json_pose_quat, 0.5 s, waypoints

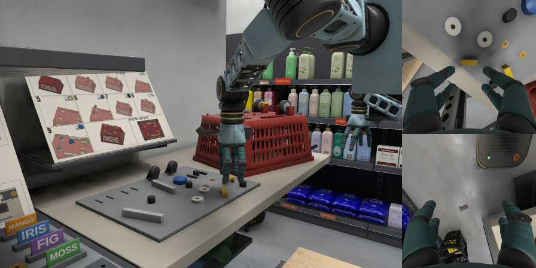R 333 -301 47, 0 0 -100, 0 100 0, 112, tips 19 -66 131, 19 66 131, -19 66 131, -19 -66 131. L 238 427 70, 0 -1 -100, 89 -46 0, 47, tips 18 32 131, 19 -32 131, -19 -32 131, -19 32 131. Base. Camera -363 887 303, 84 -51 -17, -52 -85 0
{"right": {"position": [0.333, -0.301, 0.047], "rotation": [0.001, 0.000, -1.000, 0.000], "gripper": 0.112, "thumb": [0.019, -0.066, 0.131], "index": [0.019, 0.066, 0.131], "middle": [-0.019, 0.066, 0.131], "ring": [-0.019, -0.066, 0.131]}, "left": {"position": [0.238, 0.427, 0.070], "rotation": [0.002, 0.855, 0.519, -0.002], "gripper": 0.047, "thumb": [0.018, 0.032, 0.131], "index": [0.019, -0.032, 0.131], "middle": [-0.019, -0.032, 0.131], "ring": [-0.019, 0.032, 0.131]}, "base": [0.000, 0.000, 0.000]}

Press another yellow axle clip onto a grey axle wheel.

{"right": {"rotation": [0.001, 0.000, -1.000, -0.001]}, "left": {"position": [0.239, 0.426, 0.044], "gripper": 0.048, "middle": [-0.019, -0.033, 0.131], "ring": [-0.019, 0.033, 0.131]}}
